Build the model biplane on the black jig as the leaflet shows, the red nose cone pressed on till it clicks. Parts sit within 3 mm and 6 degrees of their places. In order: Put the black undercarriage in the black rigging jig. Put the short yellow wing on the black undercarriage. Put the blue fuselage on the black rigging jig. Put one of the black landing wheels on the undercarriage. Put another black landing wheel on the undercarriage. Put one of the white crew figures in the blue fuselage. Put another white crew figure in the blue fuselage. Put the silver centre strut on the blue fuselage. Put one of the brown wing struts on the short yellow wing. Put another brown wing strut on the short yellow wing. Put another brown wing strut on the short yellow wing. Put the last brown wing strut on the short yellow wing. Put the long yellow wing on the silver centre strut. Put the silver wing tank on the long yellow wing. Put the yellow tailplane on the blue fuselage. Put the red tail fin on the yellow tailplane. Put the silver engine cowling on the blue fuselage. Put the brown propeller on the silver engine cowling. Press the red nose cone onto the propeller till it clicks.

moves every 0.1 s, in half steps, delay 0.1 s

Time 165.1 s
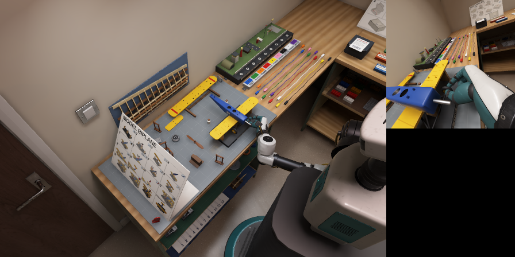C555 R557787460442550564573497568000t515539624i517559626m507545563r490543556l478542551e632764368

R501498504
R500498502t503512496
hold
hold
hold
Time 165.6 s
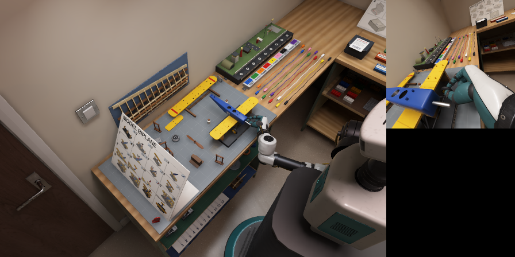C555 R557787461441550564573497569000t516538624i518558626m507545563r490543556l478542551e632763368

Rt502511496i501485494
Rt502509497i500488495
R500496498t502507498i500490496
Rt502506498i501492497
R501494496t501505499i501493498m500500501r500499501
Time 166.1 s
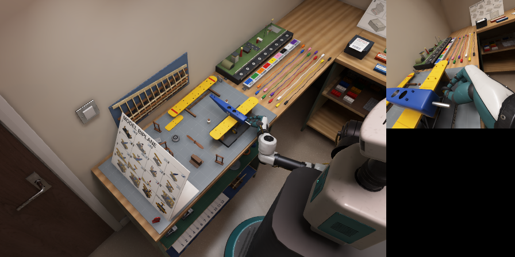C555 R558787461441550564573497569000t516537624i516557625m507545563r490543556l478542551e633763368

R501494496i501494498l501499501
Rt500504499m500499502r500499502l501499502
Ri501495499m500499503r500499502
Rr500499502l501500502
Rt500503499m500500502
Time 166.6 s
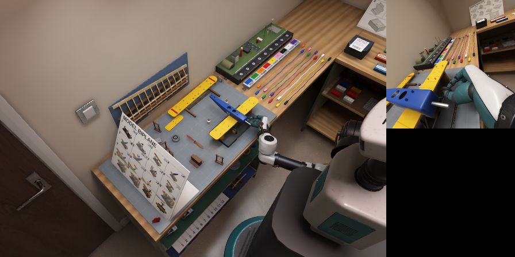C555 R558786461441550564573497569000t516537625i516558626m507544566r490542559l479541553e633763368

Rm500500502r500500502
Rl500499501
R499496496
hold
Rm500500501
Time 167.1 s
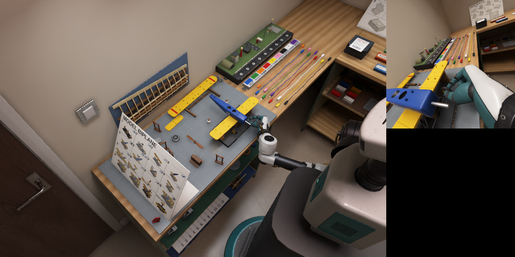C555 R558786461441550564573497569000t516537625i516558626m507544568r490541561l478540555e633763368

Rt500506498i501492497r500500501l501500501
Rt500511496i502487495m500500499r500500499l501500500
R497498496t501515494i503483493m500500497r500501498l500501498
R495498493
R490498490t501515495m500500497r500501497l500501498
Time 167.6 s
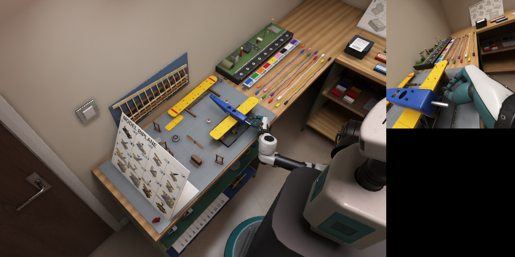C555 R558786460441550564573497569000t516538624i517557625m507544566r490542559l478541553e633763368

R490496490m500500497l500501498
R490496490t501513496m500501498r500501497
hold
R493496493
hold
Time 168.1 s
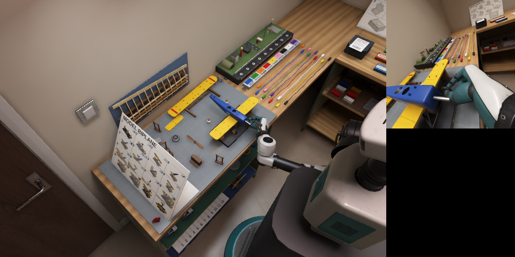C555 R556786459442550564573497569000t516538624i517558626m507545564r490543556l478542551e631764366

hold
hold
hold
hold
Rt501511496i501486495m500500499
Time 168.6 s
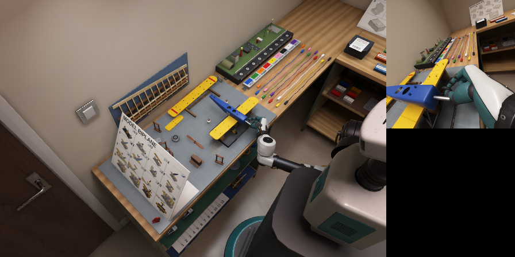C555 R556786459442550564573497569000t516538624i517558626m507545564r490543556l478542551e631764366

Rt500504499i500495499
Rt500499500i500501500m500500501
Rt500497500i501503500m500500501
Rt500497500
hold
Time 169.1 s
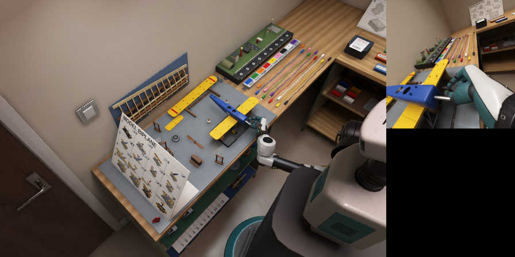C555 R556786459441550564573497569002t515536624i517561626m507545564r490543556l478542551e631764366

hold
Rt500498500r500500501
Ri499499500m500499505r500500503l500499504
R503494495m500500506r500499504l500499503
R508490488i499500500r500499504l501498506
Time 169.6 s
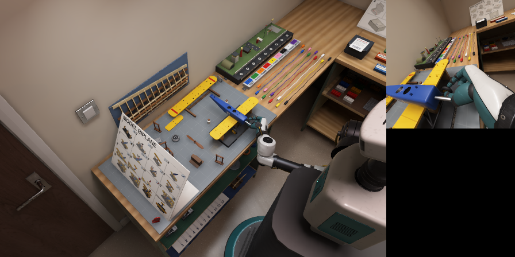C555 R556786459441550564573497569004t515533624i516561626m507544568r490543559l478541554e631764366

R521482482m499501504r500496504
R531478480r500497504l501499504
R535480491r500499504
R531486504m500500502r500501503
R518492509r500500502l500500501
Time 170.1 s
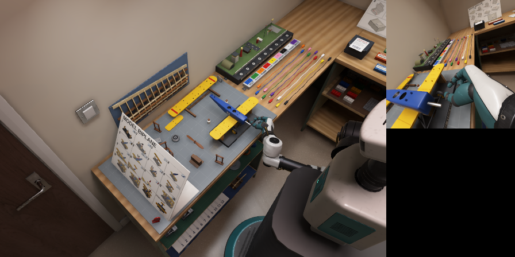C555 R563782456441550564573497569005t515533624i516561626m506545572r490540565l479539559e639762365

Rr500500501
R498498500m500499501
hold
Rm500499501
Rt500499500i499501500
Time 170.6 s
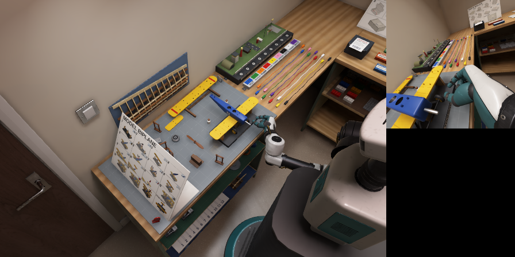C555 R564782457441550564573497569004t515533624i516561626m506544574r490540566l479539560e640762366

Rt499490502i500512502m500501508
Rt499475502i501526502m499509530
Rt500463500i504533500m498535547
Rt501464497i508533497m498557541
Ri506520496m501548521
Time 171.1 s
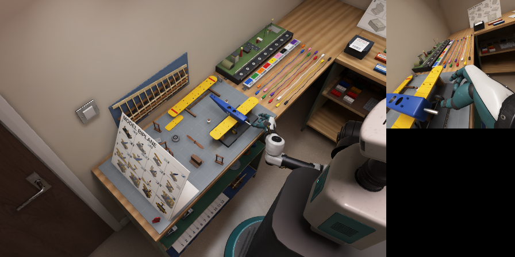C555 R564782457441550564573497569070t515499626i519595627m505573621r490540566l479539560e640762366

Ri505511497m502532504
Rm502513500
hold
R502498498500498498500t500510501i500485501m500488500
R509496496499496494500t500511502i500483502m500489500
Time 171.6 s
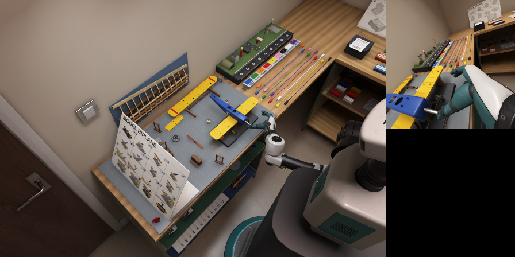C555 R565782457441550564572497569096t515490624i524603625m506603626r490540566l479539560e640762366

R523492494499492486500t500515501i500485501m500489500
R535486491500488478500t500511500i500488500m500488500
R543484488502484469500t500509500i500489500m500488500
R542482486502480467500t500510500i500489500m500488500
R536480485502478465500t500511500i500488500m500488500
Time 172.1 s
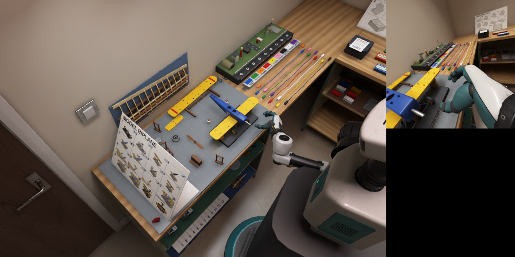C555 R573780455445561558563484576058t515508625i524580626m506583626r490540566l479539560e652757368

R526478485502476465500t500510500i500488500m500488500
R517478485504476465500t500509500i500488500m500487500
R513480483504476467500t500510500i500494500m500492500
R507480482504476467500t500511500i500496500m500494500
R503480483504474469500t500502499i499497499m500497499
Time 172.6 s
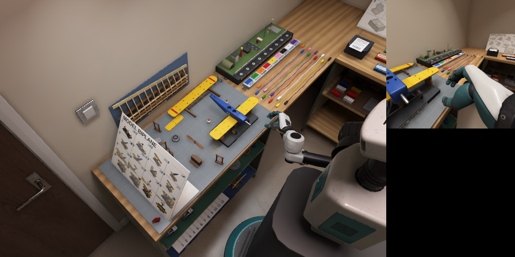C555 R579776451454574549539466586028t515524625i524566626m506567626r490540566l479539560e663750371

R497480484506472468500t500506498i499495499m500494498r500500499l500500499
R493480485507472470500t500503499i500499499m500498499r499500500l501500500
R491482485507472470500t500509498i500498499m500497499r500500499l500500499
R487480484507472470500t501512498i500496499m500496499r500500497l500500497
R483480485509472470500t501513497i499494499m500495499l501500497
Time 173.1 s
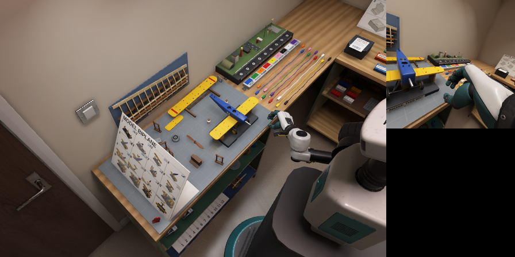C555 R579772447464582544507455589014t516533623i523561624m506562624r490540564l479539558e669745375

R477480486511472472500t499496501i500504501m500503501r500500502l500500501
R473480487511470472500t499491503r500500502l500500502
R470480489511470473500t499490503
R464480490512470475500r500500501l500500501
R458480492512470477500
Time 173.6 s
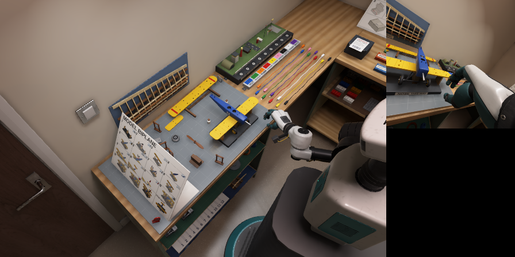C555 R573768444473585545475449582021t515529624i523565625m506565625r490540565l478539559e668746375

R448480491514468477500
R435482492514466479500
R423486492512464479500
R415492489509464480500
R414498485505464481500
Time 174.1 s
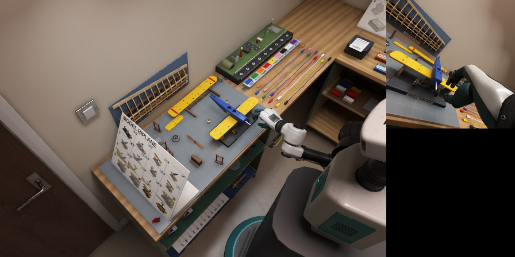C555 R558765443475585546444448565021t515529625i523565625m506565625r490540566l478539559e652757370

R419508482502464479500
R431514480504464477500
R443518480504464475500
R458520479504466475500
R468522481505468475500
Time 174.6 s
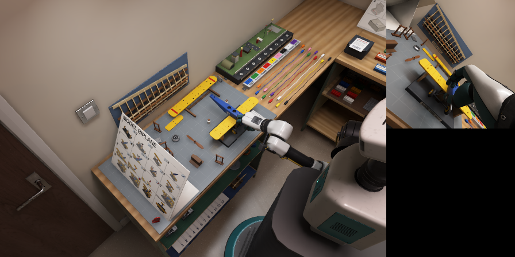C555 R542768438479588542419460544021t515529625i523565625m506565625r490540566l478539559e633763366

R476524482507468474500
R485524483507468474500
R489522484507468474500
R495522487509470474500
R498520488509470474500
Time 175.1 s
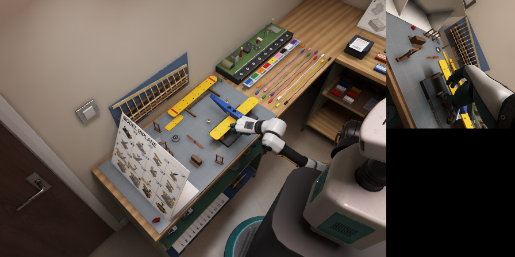C555 R539775434488589544404478518021t515529625i523565625m506565625r490540566l478539559e628764367

R500520490509470474500
R502520491510470476500
R505522495510472478500
R506522501507478482500
R503524506504486487500
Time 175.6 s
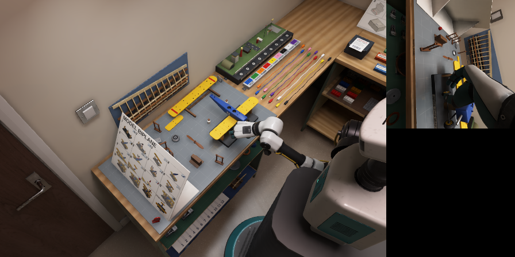C555 R540781433494587549400497493021t515529625i523565625m506565625r490540566l478539559e627764370

R499522508503492493500
R498516509
R499510506
hold
hold
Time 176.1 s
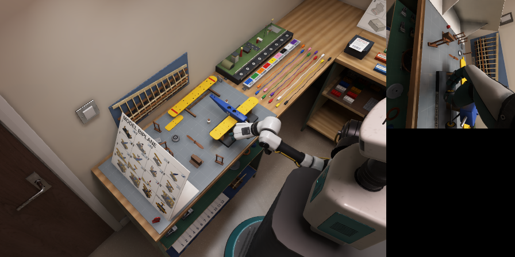C555 R541785435495587550401500490021t515529625i523565625m506565625r490540566l478539559e628764372

hold
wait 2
R498506502
R499514508
R502520512
R503518514
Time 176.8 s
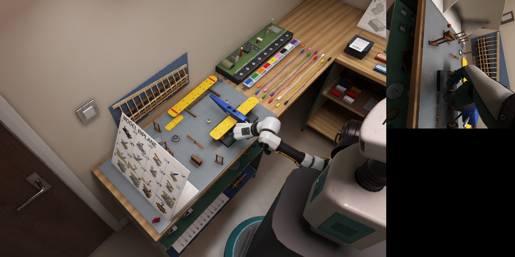C555 R541787437495587550401500490021t515529625i523565625m506565625r490540566l478539559e629763373

R504510511
R505502507500502500500
R505498505
hold
R500498502
